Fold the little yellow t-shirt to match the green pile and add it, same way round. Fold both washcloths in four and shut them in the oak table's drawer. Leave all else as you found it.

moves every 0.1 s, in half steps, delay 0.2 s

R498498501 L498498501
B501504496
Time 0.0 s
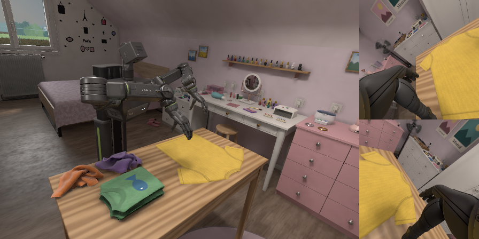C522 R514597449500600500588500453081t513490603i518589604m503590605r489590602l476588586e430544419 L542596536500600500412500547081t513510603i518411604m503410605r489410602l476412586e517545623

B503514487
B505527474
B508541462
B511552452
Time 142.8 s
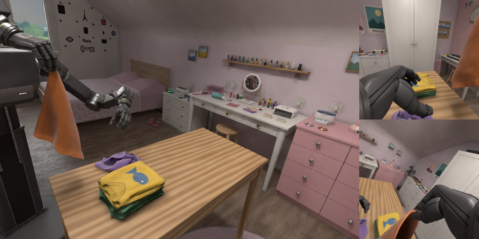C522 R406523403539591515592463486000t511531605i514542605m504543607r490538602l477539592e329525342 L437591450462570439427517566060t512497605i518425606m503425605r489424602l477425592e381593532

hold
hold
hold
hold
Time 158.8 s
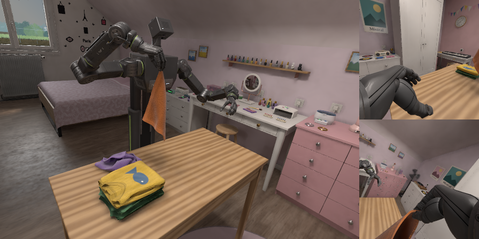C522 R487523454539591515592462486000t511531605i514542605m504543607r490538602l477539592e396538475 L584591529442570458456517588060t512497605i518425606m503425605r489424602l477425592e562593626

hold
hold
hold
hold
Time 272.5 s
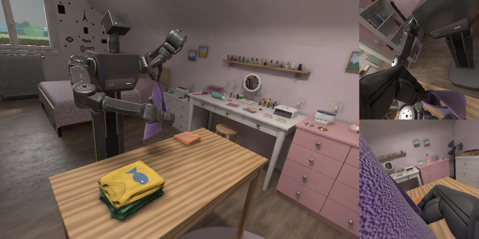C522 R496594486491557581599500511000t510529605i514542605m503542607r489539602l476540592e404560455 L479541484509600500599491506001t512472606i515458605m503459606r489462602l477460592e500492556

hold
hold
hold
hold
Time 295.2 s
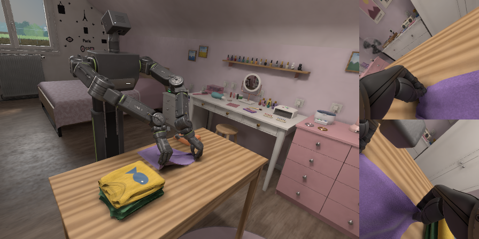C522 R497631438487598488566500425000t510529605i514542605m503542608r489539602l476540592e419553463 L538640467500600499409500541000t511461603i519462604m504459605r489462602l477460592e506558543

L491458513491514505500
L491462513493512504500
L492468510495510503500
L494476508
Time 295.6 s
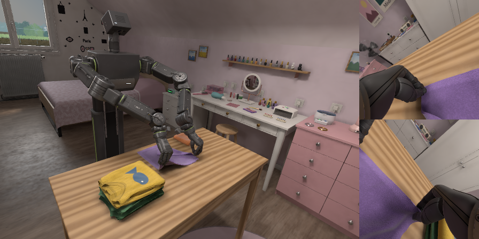C522 R497631438487598488566500425000t510529605i514542605m503542608r489539602l476540592e419553463 L537635469498600495412500547000t511461603i519462604m504459605r489462602l477460592e511553548

Lt502497499i498500500m500501499r500496500l500496500
hold
hold
Lt502499500i499501499
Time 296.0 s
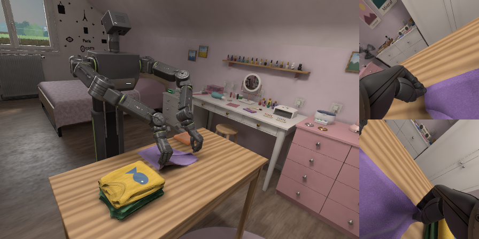C522 R497631438487598488566500425000t510529605i514542605m503542608r489539602l476540592e419553463 L536631470496600493414500551000t511461603i519461604m503459605r489461602l477460592e514550552

Lt501501500i500501500m500501500
hold
Li501500500
L501500502
Lt501500499i501499500m500500499
hold
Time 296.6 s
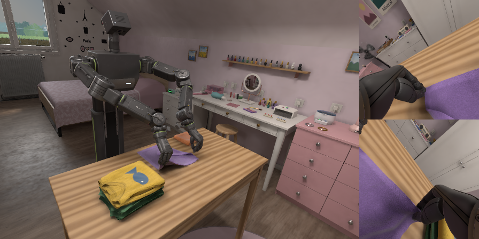C522 R497631438487598488566500425000t510529605i514542605m503542608r489539602l476540592e419553463 L536631470496600493414500551000t511463603i518459605m503458606r489458602l477456592e514549552

hold
Lt501498500m500501500
Lt501498500
hold
L496498501t500501499i501496501m500499500r500498500l499498500
L495500497501502498500t500510500i502489502m499492500r500492501l498491501
L494502493501504498500t500520501i501478503m499483501r500482501l499487500
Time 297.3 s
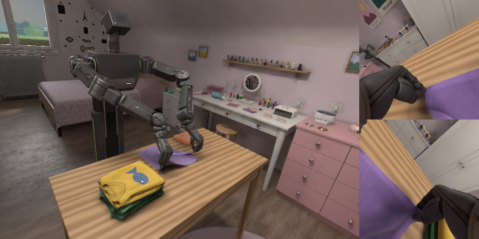C522 R497631438487598488566500425000t510529605i514542605m503542608r489539602l476540592e419553463 L536631470496600493414500551000t511463603i519460605m503458606r489458602l477456592e514550552

L494504491503506497500t500521501i501477501m500482500r500485500l501486500
L492506494503506497500t501515500i500483500m501488499r501491499l501490499
L492508494505506497500t501507500i499491498m501493499r500493499l501492499
L493508496t501502500i499496498l500494499
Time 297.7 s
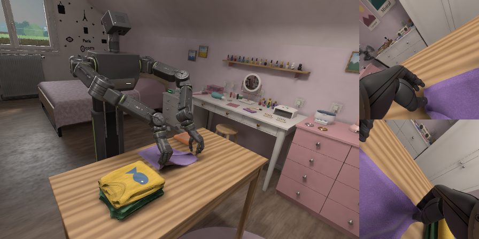C522 R497631438487598488566500425000t510529605i514542605m503542608r489539602l476540592e419553463 L536631469497600494415500553027t510481604i520442608m502442606r489442603l477443592e513550551

L495510495505506497500i499499499
L495510497l500498500
L498512499503506497500
L498512499503504497500t501499501i499501500
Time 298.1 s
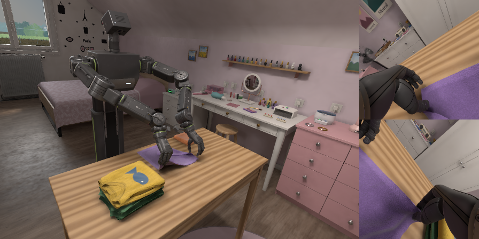C522 R497631438487598488566500425000t510529605i514542605m503542608r489539602l476540592e419553463 L535633468498600497417500555036t511485604i519437606m503437605r489437602l477436591e512551549

L496514501503504497500
L496518501504504499500
L497522503502504499500
L498524501502504499500
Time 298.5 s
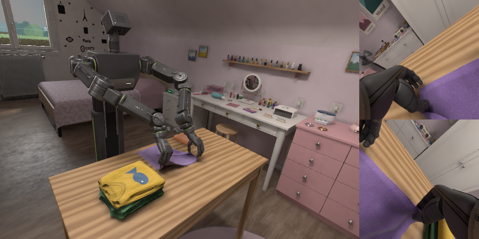C522 R497631438487598488566500425000t510529605i514542605m503542608r489539602l476540592e419553463 L535635468499600499418500557035t512485605i518437606m503437605r489437602l477435592e511553548

L498526501501504498500
L498522501
hold
hold
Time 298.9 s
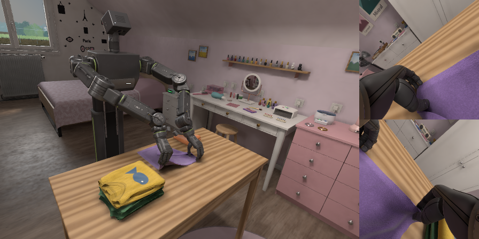C522 R497631438487598488566500425000t510529605i514542605m503542608r489539602l476540592e419553463 L535640468500600500419500559034t512484605i518437606m503437605r489437602l477435592e509555547

hold
hold
L495502503t500497500i500504500m500503500r500502500l500503500
L493502506t500494500i500506500m500505500r500505500l500505500
L491502506l500505500
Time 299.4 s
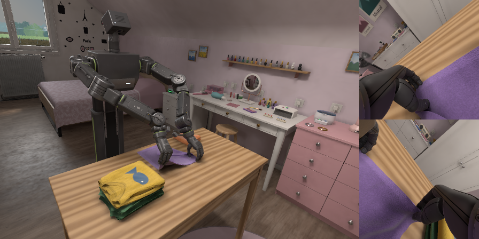C522 R497631438487598488566500425000t510529605i514542605m503542608r489539602l476540592e419553463 L535640468500600500420500559034t512484605i518438606m503437605r489437602l477435592e509557546

L491504506t501494500i500507500m500505500r500505500l500505500
L493504506t501494500i500507500m500505500r500505500l500505500
L493504506t501494500i500507500m500505500r500505500l500505500
L493504506t500494499i500508499m500505500r500505500l500505500e498498499
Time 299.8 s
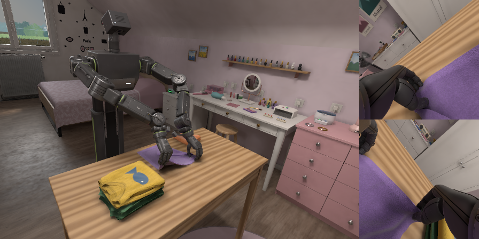C522 R497631438487598488566500425000t510529605i514542605m503542608r489539602l476540592e419553463 L534640468500600500420500559026t512480605i518442606m503442605r489442602l477441592e509556547

L493504506t500493499i500508499m500505500r500505500l500505500e498498499
Li500508499m500505500r500505500l500505500e497500497
L495502505i500506500m500505500r500505500l500505500
L495502505t500496500i500506500m500505500r500505500l500505500
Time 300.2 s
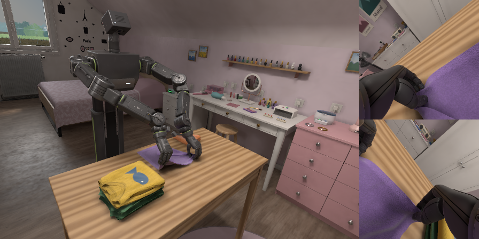C522 R497631438487598488566500425000t510529605i514542605m503542608r489539602l476540592e419553463 L534640469500600500419501559014t512475605i518450606m503448605r489448602l477447592e509556547

Lt500495500i500506499m500505500r500505500l500505500
Li500508498m500505500r500505500l500505500
Lt500494500m500506500r500505500l500505500
Lt500497499i499503499m500506499r500505500l501505500
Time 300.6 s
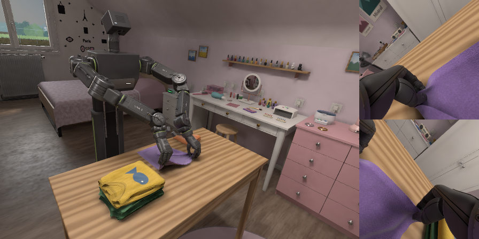C522 R497631438487598488566500425000t510529605i514542605m503542608r489539602l476540592e419553463 L533640469501600500420501559006t512472605i518455606m503453606r489454602l476453592e510555547

Lm501507499r500505500l501504500
Lt501489497i499507498m501504498
Lt502482495i499510496m501505497
Lt502477492i499512495m501505496l500501500
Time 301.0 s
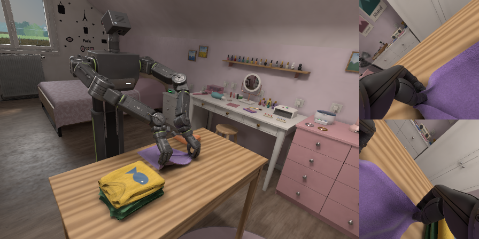C522 R497631438487598488566500425000t510529605i514542605m503542608r489539602l476540592e419553463 L533640469501600500420501559004t512473605i518457606m503457606r489459602l477459592e510555547

hold
Lt502478492
Li495510496m500507497
hold
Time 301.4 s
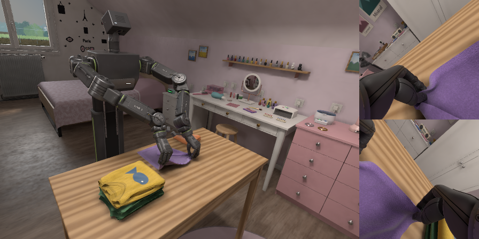C522 R497631438487598488566500425000t510529605i514542605m503542608r489539602l476540592e419553463 L533640469500600500419500559002t513472605i522459605m504456606r489461602l477460592e510555547

L497500503498502501500
L497492505497502503500i496511495
L496484507497504503500
L496472509495506505500
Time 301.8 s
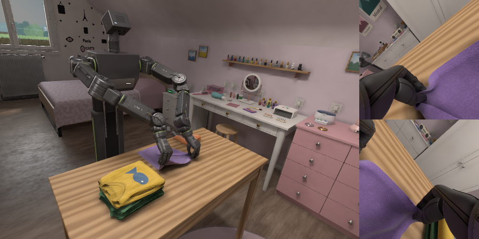C522 R497631438487598488566500425000t510529605i514542605m503542608r489539602l476540592e419553463 L533640469500600500420500560002t512472605i519458605m504456606r489461602l477460592e510555547

L494464510493508506500
L494460510491508506500
L494462510493508506500
L494464510493506504500e516476521
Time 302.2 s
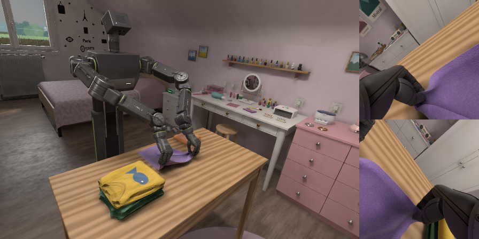C522 R497631438487598488566500425000t510529605i514542605m503542608r489539602l476540592e419553463 L533636470497600497422500562002t510472605i514457605m504456606r489461602l477460592e512553550

L496472507495504503500
L496482507
L497490503
hold
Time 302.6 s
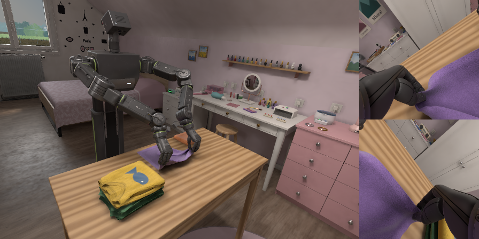C522 R497631438487598488566500425000t510529605i514542605m503542608r489539602l476540592e419553463 L532631471495600493424500565002t510472605i514457605m504456606r489461602l477460592e515549554

hold
R493486504 L493490506500504500500
R490474509 L489480511501508498500
R485460512498500499500 L486468516501510496500
R482452517e487464481 L482460519503512495500
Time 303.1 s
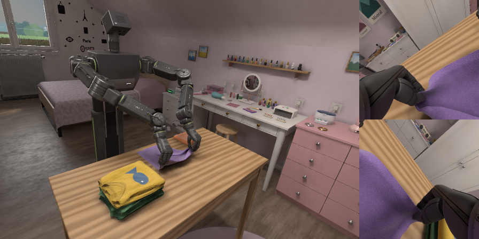C522 R497631438487598488566500425000t510529605i514542605m503542608r489539602l476540592e419553463 L532631471494600493424500565002t510472605i514457605m504456606r489461602l477460592e516548555

R478446518e484458479 L479454522502514493500
R477442521e482454480 L476450527502516493500
R473438524499500498500e480454479 L473448530502518493500
R472436528e478454479 L471444531504520493500
